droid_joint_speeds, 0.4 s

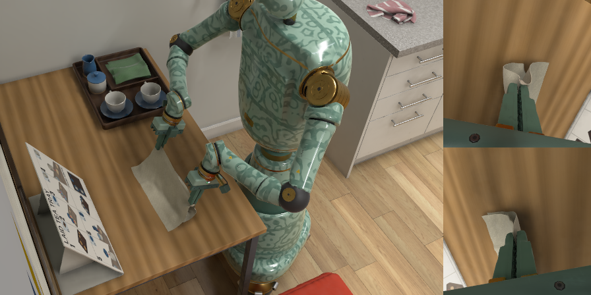R joints 42 35 -70 110 56 -98 7, 431 -134 844, 38 2 -93, -93 -4 -38, 2. L joints 48 36 -78 111 57 -98 16, 427 140 845, 38 1 -92, 92 4 38, 2. Torso joints 383. Base. Camera 939 1129 2301, -36 -58 -73, -88 46 6

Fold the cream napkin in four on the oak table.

[-0.29, 0.08, -0.15, 0.16, -0.31, 0.07, 0.16, 0.95, -0.29, 0.05, -0.15, 0.15, -0.32, 0.04, 0.19, 0.95, 0.000, 0.000, 0.000, 0.000]
